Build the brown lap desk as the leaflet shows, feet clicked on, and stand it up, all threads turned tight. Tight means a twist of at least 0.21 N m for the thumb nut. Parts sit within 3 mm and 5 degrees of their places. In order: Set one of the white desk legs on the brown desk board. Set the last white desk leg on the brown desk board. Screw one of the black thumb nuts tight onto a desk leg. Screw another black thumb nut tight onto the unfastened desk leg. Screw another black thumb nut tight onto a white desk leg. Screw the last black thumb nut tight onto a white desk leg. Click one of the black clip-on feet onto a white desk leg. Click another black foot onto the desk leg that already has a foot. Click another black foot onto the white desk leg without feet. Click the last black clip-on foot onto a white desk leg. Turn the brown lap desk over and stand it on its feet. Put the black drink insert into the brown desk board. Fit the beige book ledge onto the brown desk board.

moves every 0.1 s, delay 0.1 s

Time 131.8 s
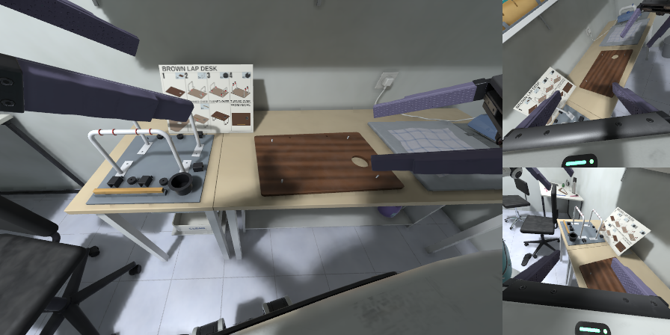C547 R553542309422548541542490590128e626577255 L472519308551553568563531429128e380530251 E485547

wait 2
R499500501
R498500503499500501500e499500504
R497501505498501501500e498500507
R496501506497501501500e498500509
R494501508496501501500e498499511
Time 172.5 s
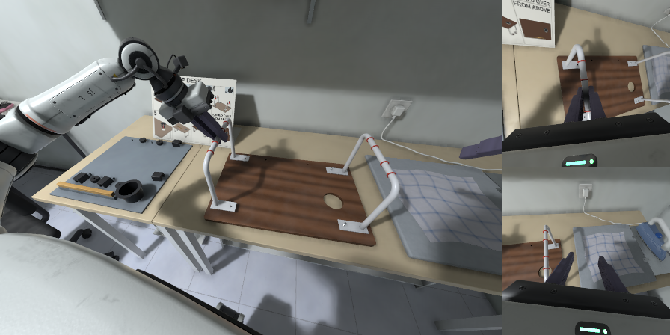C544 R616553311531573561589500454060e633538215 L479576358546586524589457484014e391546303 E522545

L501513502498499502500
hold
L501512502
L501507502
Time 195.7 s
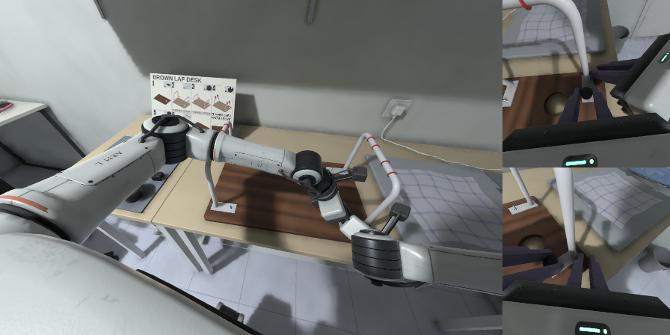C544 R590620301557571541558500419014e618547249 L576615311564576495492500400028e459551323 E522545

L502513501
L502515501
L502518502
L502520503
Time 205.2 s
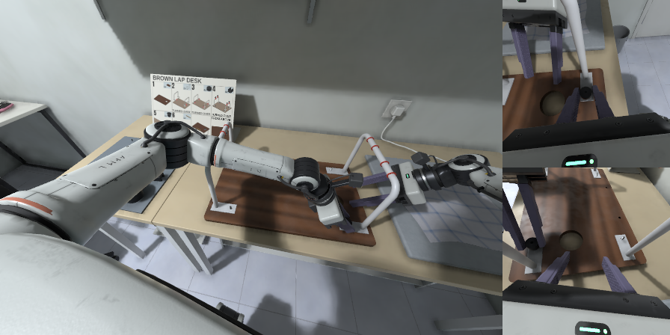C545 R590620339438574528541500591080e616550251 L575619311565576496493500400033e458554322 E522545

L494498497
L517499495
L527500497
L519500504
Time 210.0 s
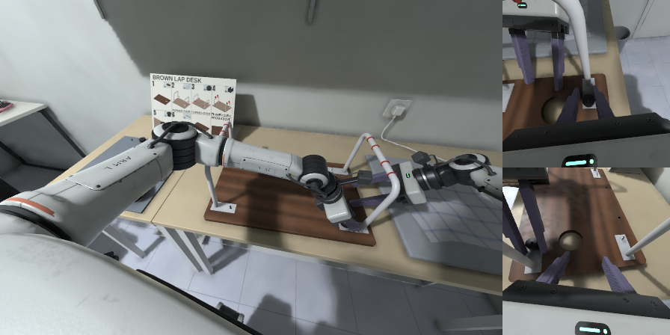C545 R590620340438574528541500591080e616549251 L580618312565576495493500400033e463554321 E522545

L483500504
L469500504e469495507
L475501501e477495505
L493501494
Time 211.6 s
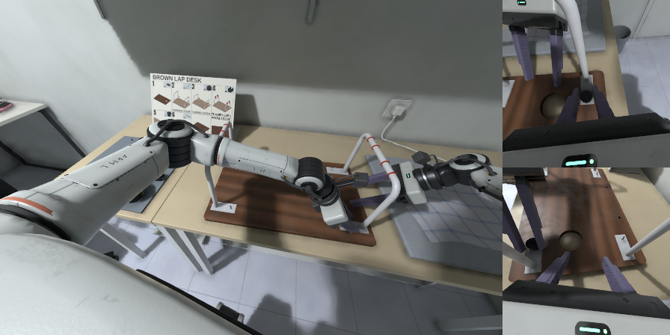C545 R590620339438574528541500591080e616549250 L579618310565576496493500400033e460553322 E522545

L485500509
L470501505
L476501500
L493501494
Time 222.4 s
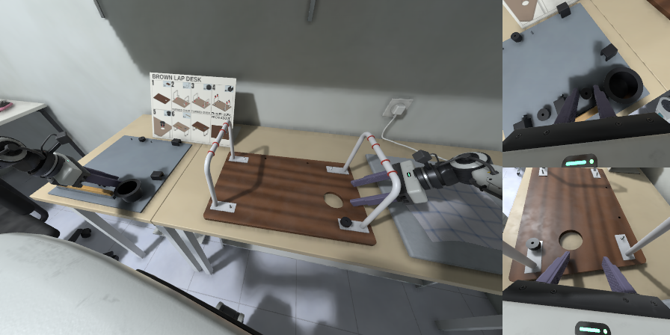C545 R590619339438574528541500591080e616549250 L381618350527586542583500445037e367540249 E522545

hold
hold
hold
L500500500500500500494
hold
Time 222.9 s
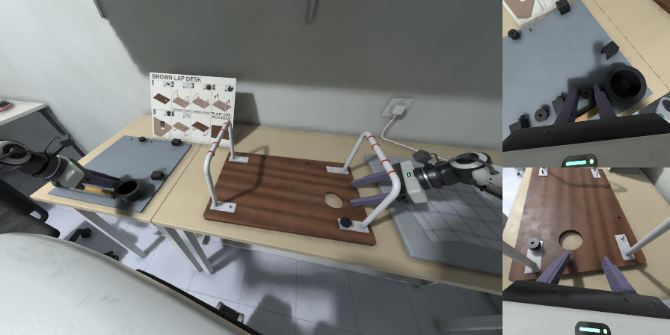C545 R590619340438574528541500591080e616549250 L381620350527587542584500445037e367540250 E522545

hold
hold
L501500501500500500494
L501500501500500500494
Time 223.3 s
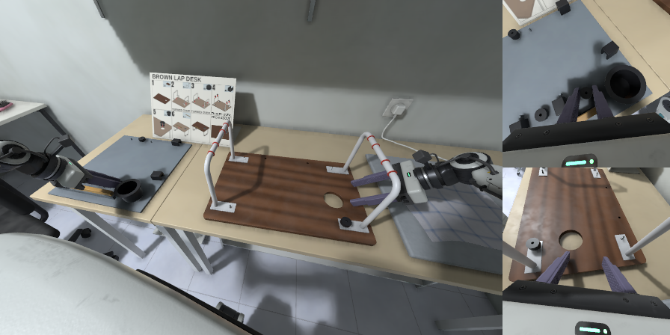C545 R590619340438574528541500591080e616549250 L381620349528586542584500445027e367540249 E522545

L500501501500500500494
L500501500
L500493500
L500481500e500500496
L500473501e500499495
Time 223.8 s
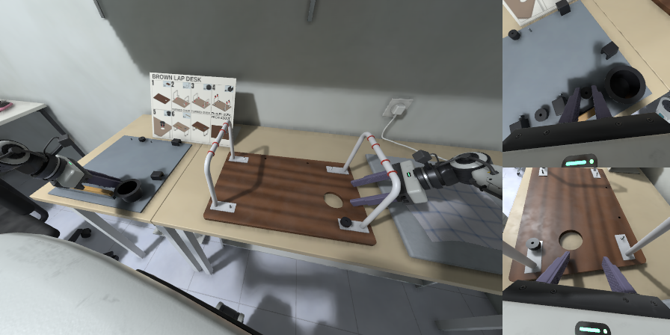C545 R590619339438574528541500591080e616549250 L381617349528586542584500445027e367540248 E522545

L500473501e500499495
L501481500
L501491500
hold
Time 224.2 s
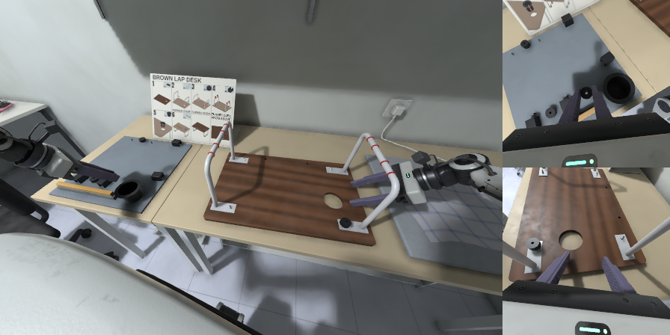C545 R590620340438574528541500591080e616549250 L381608349528586542584500445027e367540247 E522545

hold
L514489507500494500500
L528477513500488500500
L538469516499484501500
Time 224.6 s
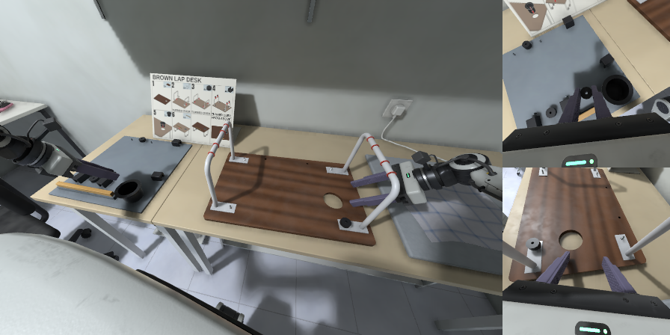C545 R590620339438574528541500591080e616549250 L385605351525586544587500451027e367538248 E522545

L542466517499482500500e502496518
L545466516500480499500
L546467512501479499500
L546471504500479500500
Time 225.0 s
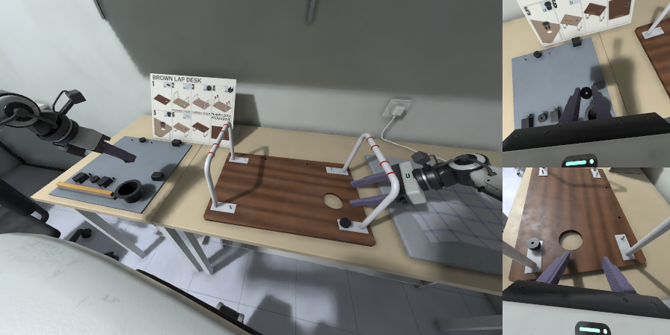C545 R590620340438574528541500591080e616549250 L404590358511587549597500477027e367536258 E522545

L546476496499479500500
L547482486499479499500
L546487477500479499500
L544493469500480500500
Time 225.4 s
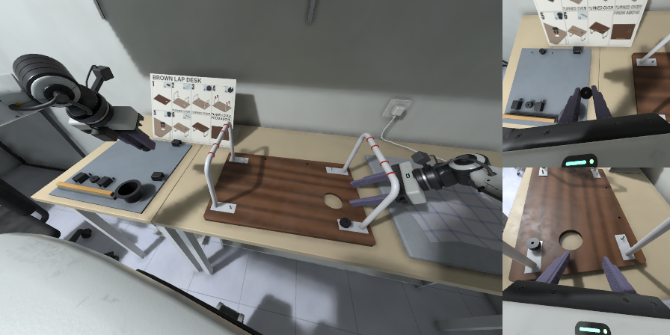C545 R590620339438574528541500591080e616549250 L422580355497587550600501504027e370536271 E522545

L543497463500480500500
L542501458499481499500
Re499502501 L540503456498482499500e540493554
L537504459498483500500e545487552
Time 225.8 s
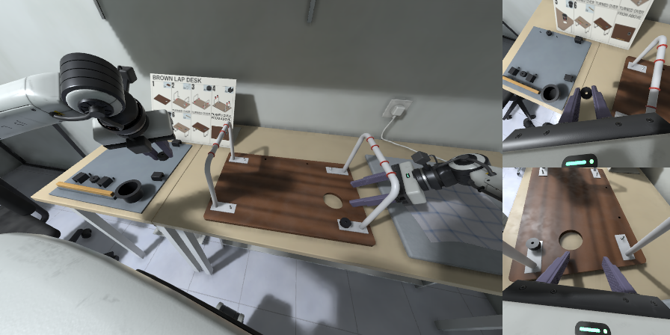C545 R590620340438574528541500591080e616549250 L441578339483586548594500533027e380535291 E522545

L534503462499484500500e550476545
L534504462499484500500e557466539
L537505461498482500500e568458533
L537509464498481500500e571456523
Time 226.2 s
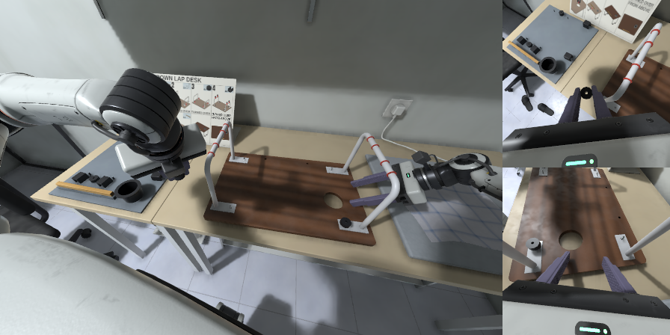C545 R590620339438574528541500591080e616549250 L459579320471586543582499558027e411520316 E522545

L536512470498481500500e567460512
L534519483498484499500e556469503
L531527500498490499500e543485501
L527534517498495499500e529505505
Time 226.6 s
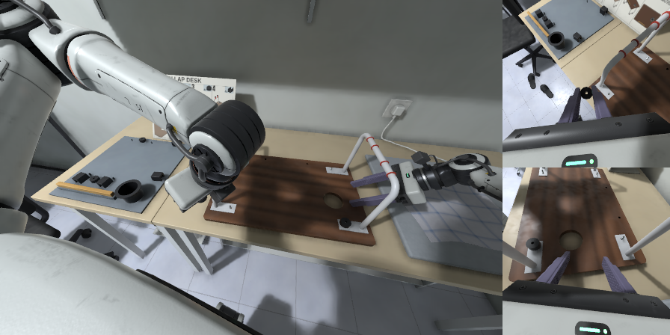C544 R590620340438574528541500591080e616549250 L474586310461586534565500576027e437507319 E522545

L522539531499498498500
L515541535
L510539530
L506537521
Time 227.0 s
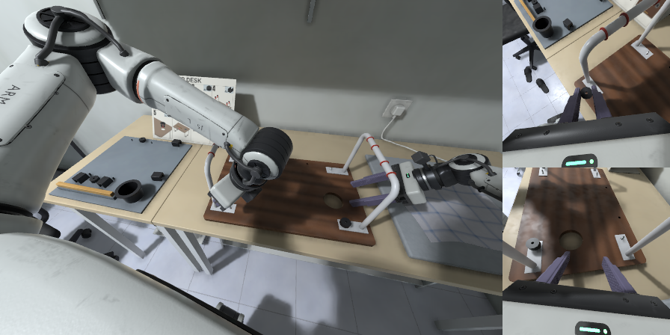C545 R590620339438574528541500591080e616549250 L482600321460586531562501578027e442514322 E522545

L503534512
L501525505
L501512501
hold
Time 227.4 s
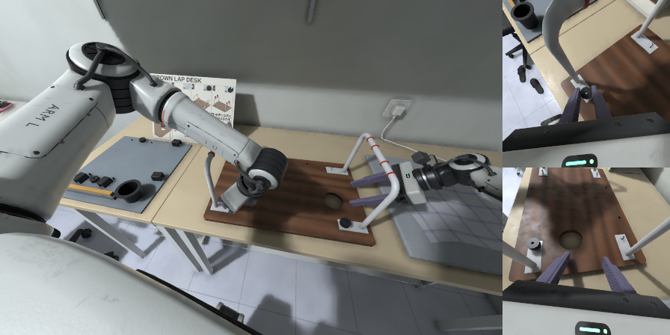C545 R590620339438574528541500591080e616549250 L483614326461586532563500578027e445523324 E522545

hold
hold
L500500501
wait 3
L500502501
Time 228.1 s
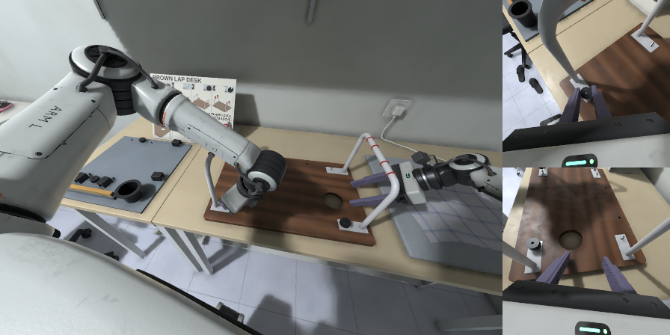C545 R590620340438574528541500591080e616549250 L483615326461587531563500578027e445523324 E522545

L500505501
L500507501
L501507501
L501507501
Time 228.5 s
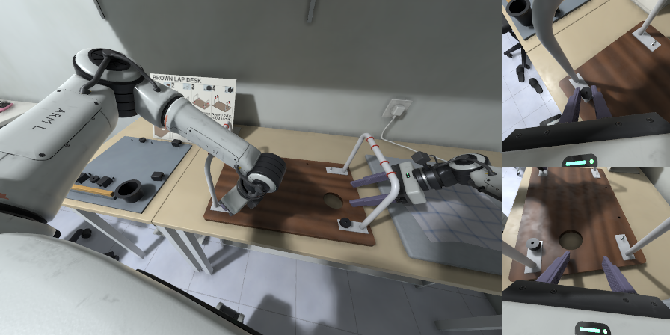C545 R590620340438574528541500591080e616549250 L483617327461587531563500578027e445525324 E522545

L500507500
L500504500
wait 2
L500503500500500500510
L500503500500500500506
hold
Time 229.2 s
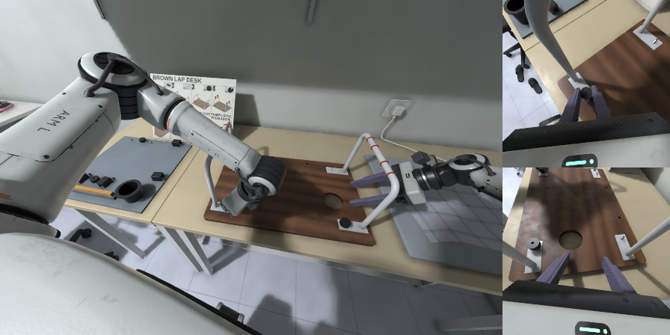C544 R590620340438574528541500591080e616550251 L483618327461586532563500578027e446526324 E522545

hold
L505500499
L514499496
L507499502
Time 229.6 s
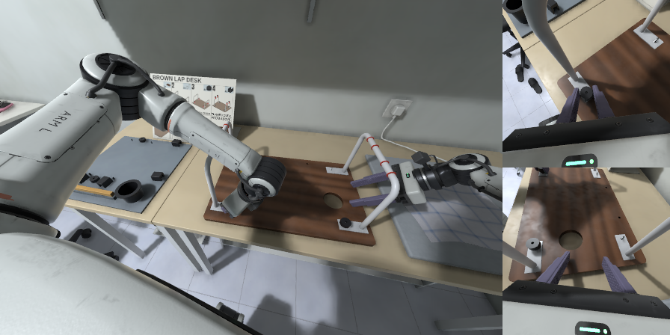C545 R590620339438574528541500591080e616549250 L484619326461587532563500578033e447526324 E522545

L488500515
L479500518e475493500
L484500507
L499500491
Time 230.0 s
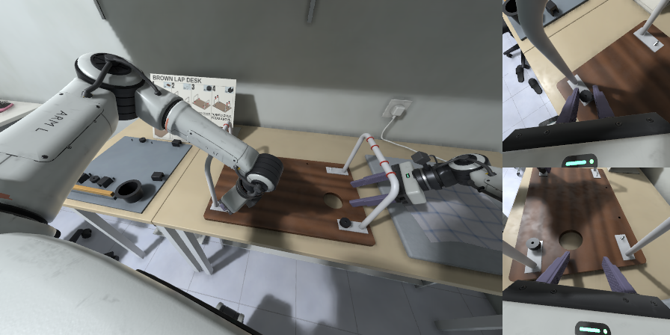C545 R590620339438574528541500591080e616550250 L481619330461587531563500578033e442525324 E522545

L517500481
L522501481
L516501494
L502500510
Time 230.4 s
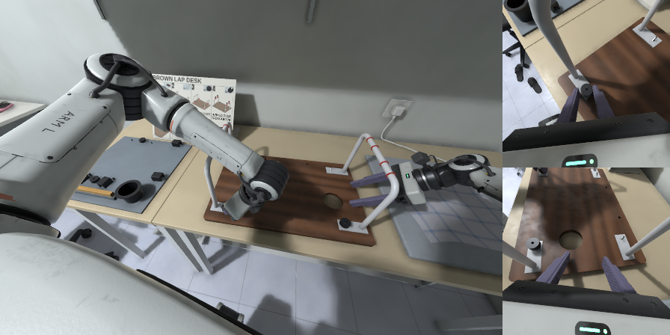C545 R590620339438574528541500591080e616550250 L485619324461586532563500578033e449526324 E522545

L484501520
L477500519
L483500507
L499501492
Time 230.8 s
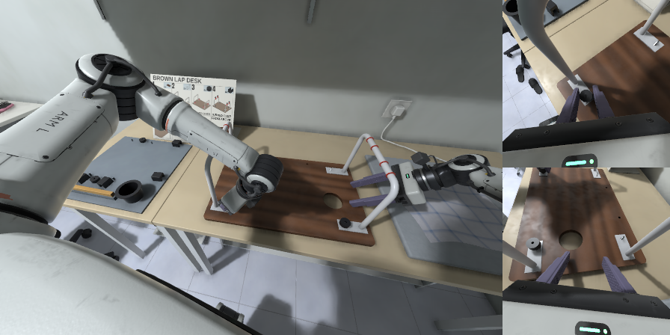C545 R590620340438574528541500591080e616550250 L481619329461587531563500578033e443526324 E522545

L517501480e522499500
L523501481
L517501494
L502501509
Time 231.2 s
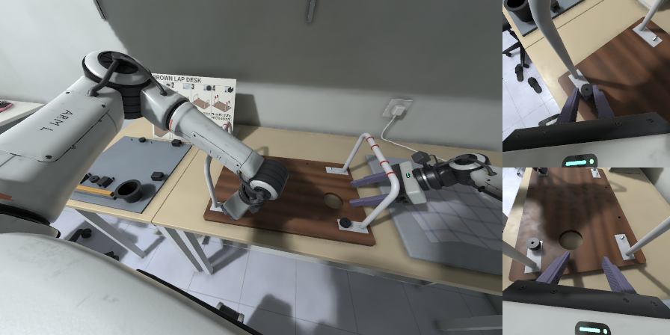C545 R590620340438574528541500591080e616549250 L486618324461586532563500578033e450526324 E522545

L483500520
L478500520
L484500508
L499500491
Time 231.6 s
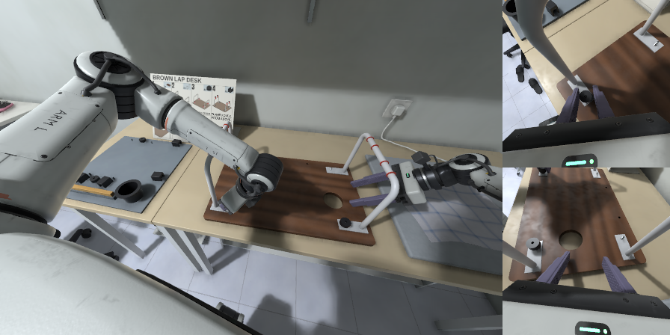C545 R590620340438574528541500591080e616549250 L480618329461587531563500578033e442525324 E522545

L517500481
L523501481
L517501494
L502501511
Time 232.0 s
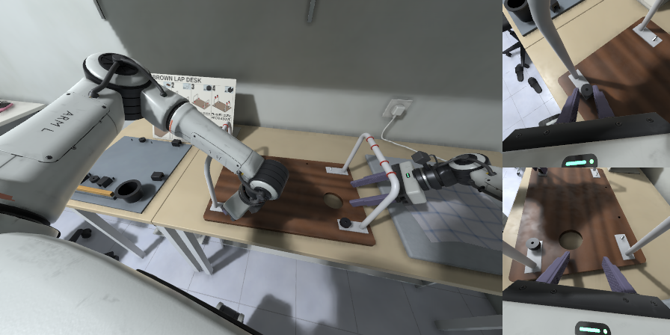C545 R590620340438574528541500591080e616549251 L486618324461586532563500578033e450526324 E522545

L483501521
L478500520
L484500507e484495499
L499501491e502498500
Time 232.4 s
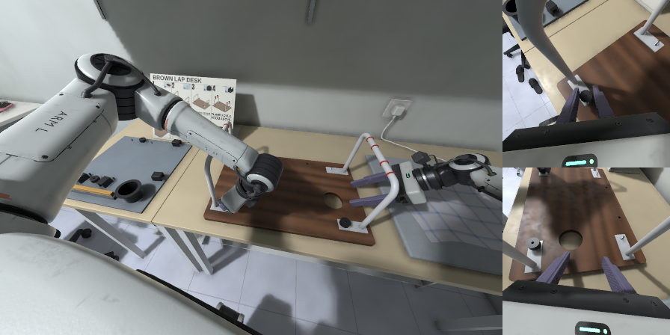C545 R590620339438574528541500591080e616549250 L481618329461587531563500578033e442525324 E522545

L517501480e523502500
L523501481
L517501494
L501501510
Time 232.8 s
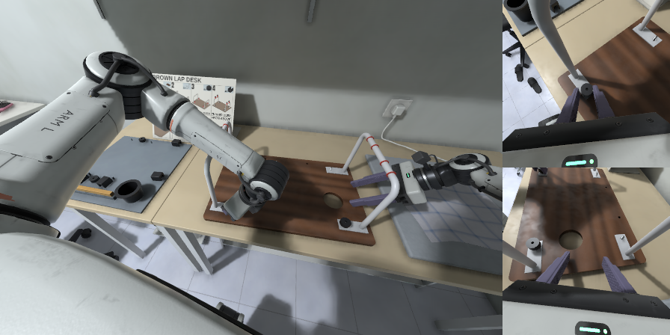C545 R590620340438574528541500591080e616549250 L486618324461586532563500578033e450526324 E522545

L483500521
L478500519
L484500507
L499501492
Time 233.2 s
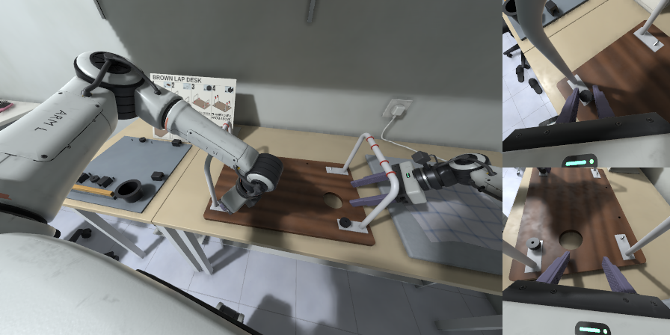C545 R590620340438574528541500591080e616549250 L480618329461587531563500578033e442525324 E522545

L517501481
L523501481
L517501493
L502501509
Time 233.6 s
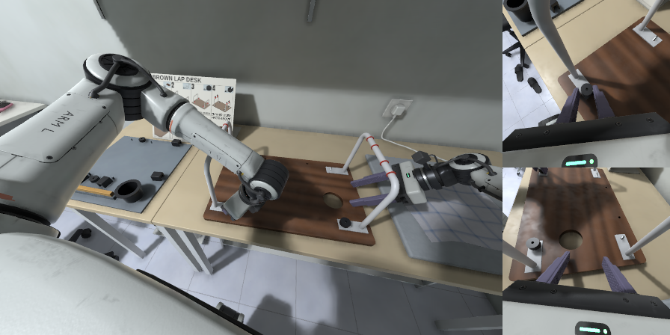C545 R590620340438574528541500591080e616549250 L486619324461586532563500578033e450527324 E522545

L483501520e480495500
L477500519
L484500507
L492501497
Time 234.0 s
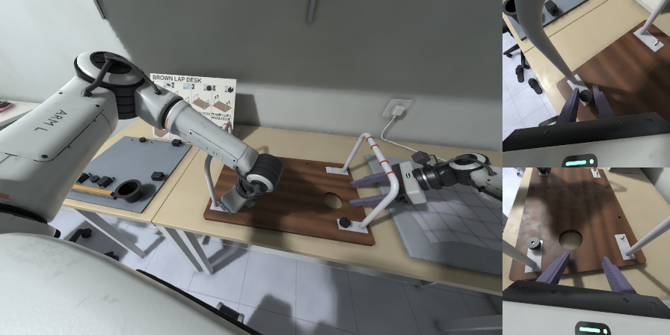C545 R590620340438574528541500591080e616549250 L481619329461587531563500578033e443525324 E522545

L497500497
hold
hold
hold
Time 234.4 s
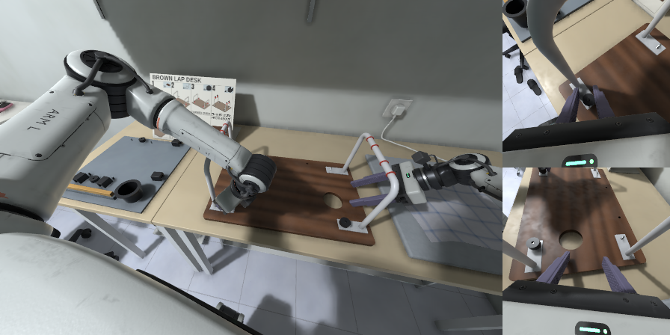C545 R590620339438574528541500591080e616549250 L479618329462587532563499578034e441525324 E522545

L512501487
L524501478
L522502486
L511501502
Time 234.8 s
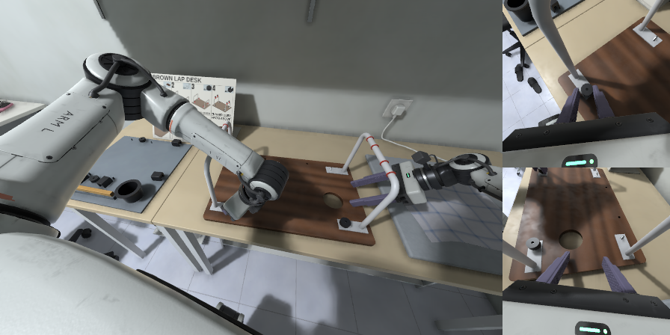C545 R590620340438574528541500591080e616549250 L486619324461586532563500578033e449526324 E522545

L493501516
L479500522
L480500515
L490500499
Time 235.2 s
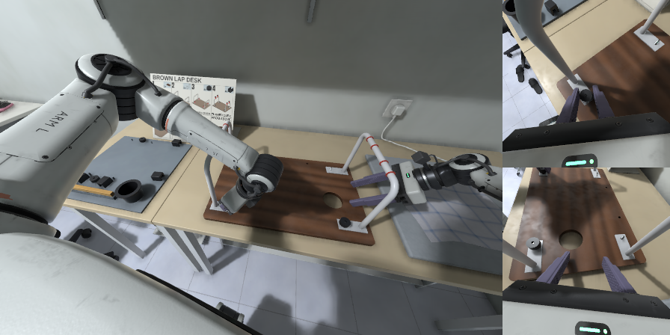C545 R590620340438574528541500591080e616549250 L481619329461587531563500578033e444526324 E522545

L508501485e513498500
L522501479
L521501487
L511500502
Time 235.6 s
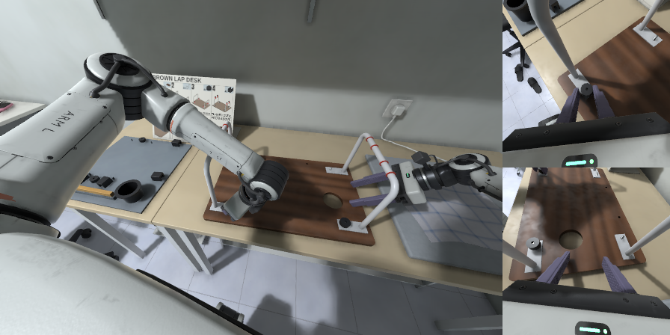C545 R590620340438574528541500591080e616549250 L486619324461586532563500578033e449526324 E522545

L493500516
L478501522
L480500514
L490500499
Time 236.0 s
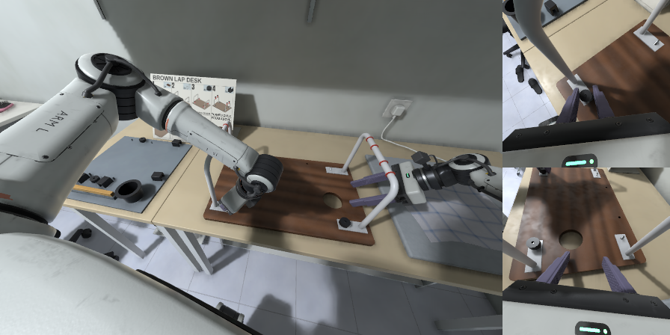C545 R590620339438574528541500591080e616549250 L480619329461587531563500578033e442526324 E522545

L508501485
L522501479
L521501486
L511501501
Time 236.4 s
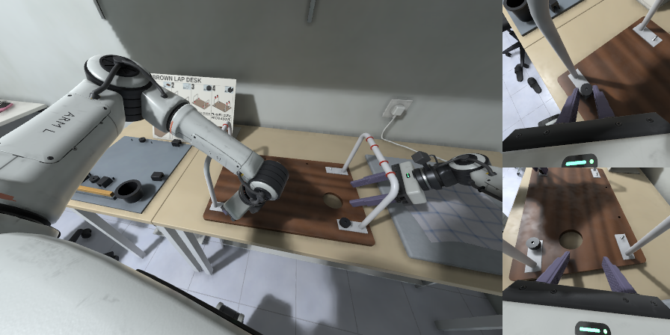C545 R590620340438574528541500591080e616549250 L486619324461586532563500578033e449527324 E522545

L492501516
L478501521e474494500
L480500514
L490500499
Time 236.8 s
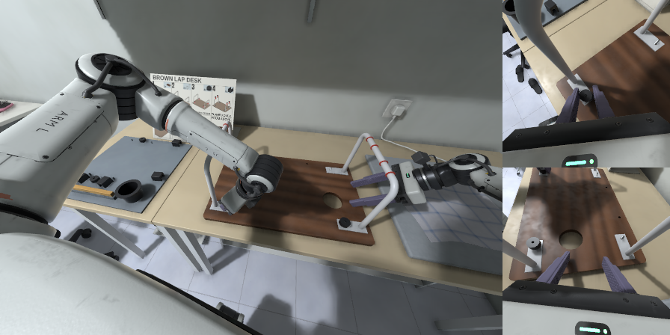C545 R590620339438574528541500591080e616549250 L480619329461587531563500578033e442525324 E522545

L508501485
L522501479
L521501486
L511500502
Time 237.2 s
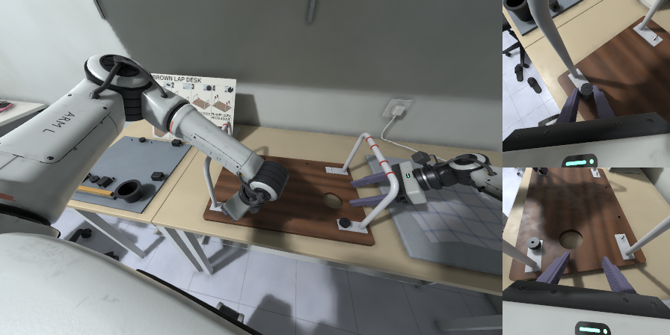C545 R590620339438574528541500591080e616549250 L485619324461586532563499578033e447526324 E522545

L493500516
L478501522
L479501514
L490500499
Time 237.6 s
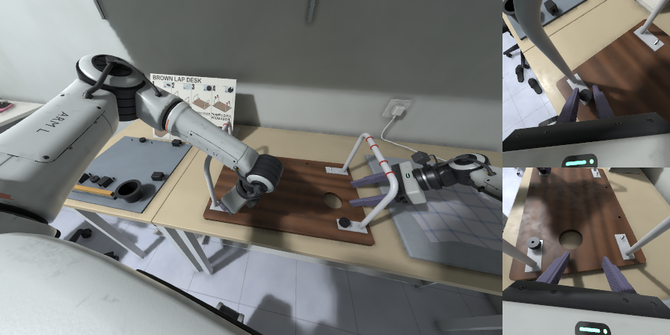C545 R590620340438574528541500591080e616549251 L481619330461587531563500578033e444526325 E522545

L509500485e513498500
L522500479
L521501487
L511501502
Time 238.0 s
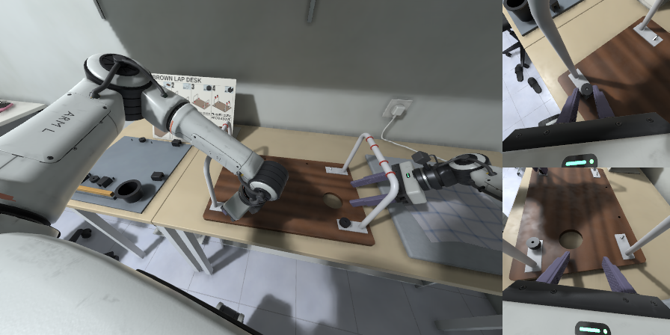C545 R590620340438574528541500591080e616549250 L485619324461586532563500578033e447526324 E522545

L493500516
L479500522
L479501514
L489501499
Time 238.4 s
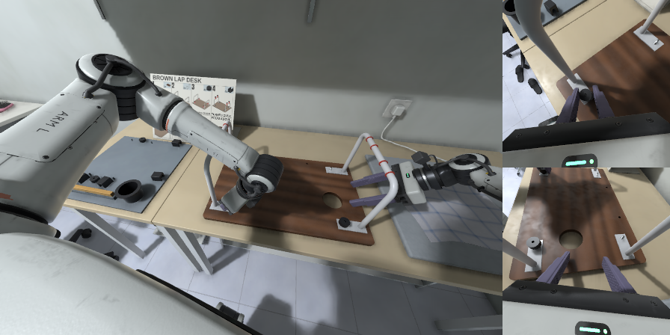C545 R590620339438574528541500591080e616549250 L481619330461587532563500578033e442526324 E522545

L508500485
L521500479
L513501490
L499501505
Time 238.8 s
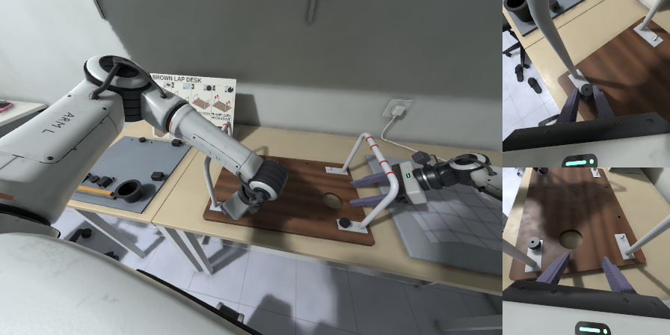C545 R590620340438574528541500591080e616549251 L485619324461586532563500578033e447527325 E522545

L494501509
hold
hold
hold
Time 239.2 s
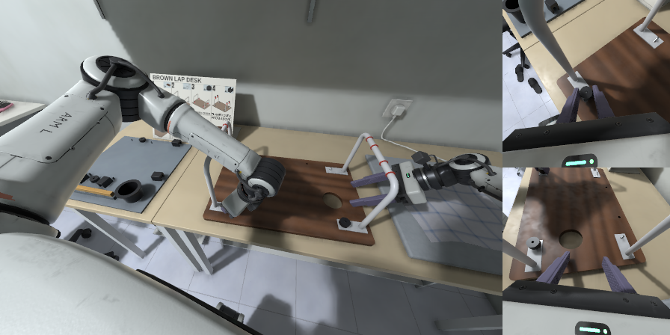C545 R590620340438574528541500591080e616549250 L483619327461587532563500578033e445527325 E522545

hold
L501500501500500500467
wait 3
L501500501500500500500
hold
L500500502500504500500e501495499
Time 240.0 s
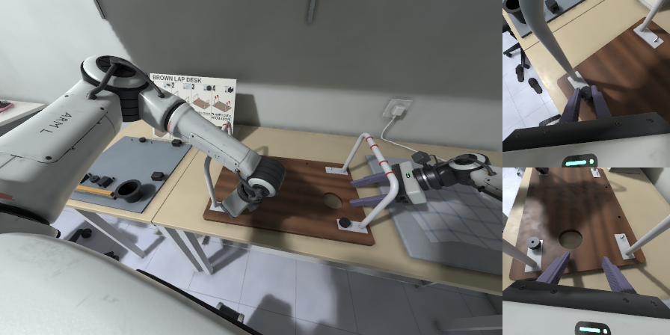C545 R590620340438574528541500591080e616549251 L483619326461587531563500578027e446527325 E522545

L500500502500512500500
L500500503500518500500
L500500503500519500500
L500500503500519500500
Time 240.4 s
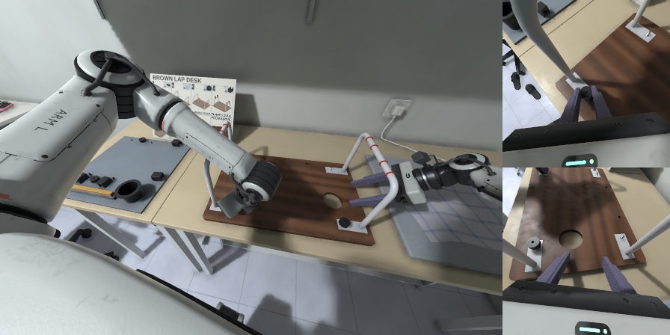C545 R590620340438574528541500591080e616549251 L483619327466587537573500568027e444525324 E522545

L501500503500520500500
L501500503500516500500e489502499
hold
hold
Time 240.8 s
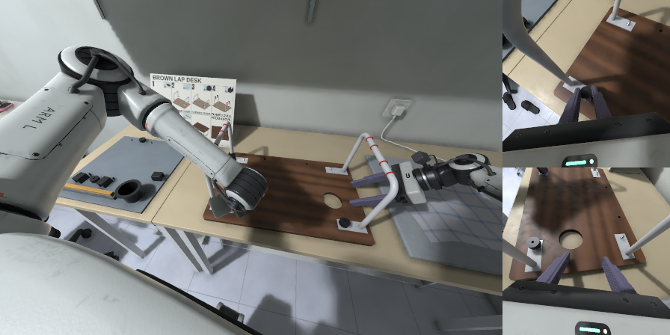C545 R590620340438574528541500591080e616549251 L483619327477587543588500547027e439525324 E522545

L500500502500503501518
hold
hold
hold
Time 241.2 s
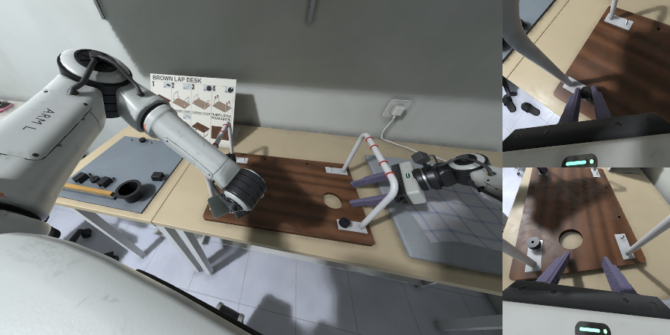C545 R590620340438574528541500591080e616550251 L483619327477587544588500547027e439525324 E522545

hold
L501501501500501500500
L501498500
L501483496500498500500
